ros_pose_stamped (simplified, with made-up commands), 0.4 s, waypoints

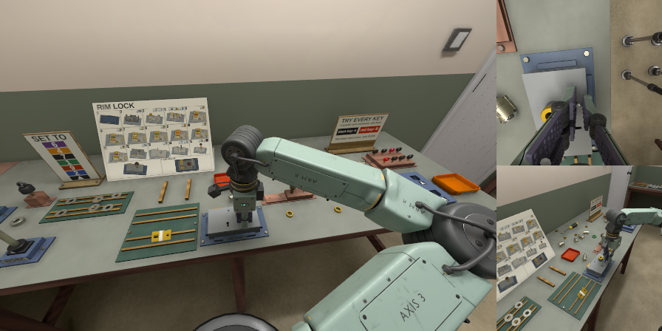R 542 -53 56, 0 0 -100, -99 11 0, 7. Base. Camera 241 -14 491, 78 -13 -61, -16 -99 0
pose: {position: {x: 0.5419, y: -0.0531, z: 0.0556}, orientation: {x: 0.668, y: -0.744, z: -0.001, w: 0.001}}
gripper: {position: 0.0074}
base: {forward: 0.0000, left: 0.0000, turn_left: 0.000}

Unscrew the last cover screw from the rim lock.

pose: {position: {x: 0.5421, y: -0.0526, z: 0.0555}, orientation: {x: 0.699, y: -0.715, z: -0.001, w: 0.001}}
gripper: {position: 0.0136}
base: {forward: 0.0000, left: -0.0001, turn_left: 0.000}
